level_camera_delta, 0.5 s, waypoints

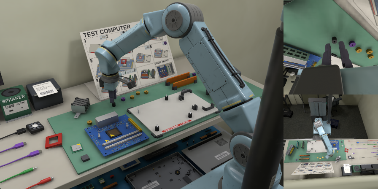R -130 577 961, 0 100 0, 23 0 97, 19. Base. Camera 625, -1 50 86, 100 2 0

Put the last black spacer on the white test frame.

R501522503500500500500
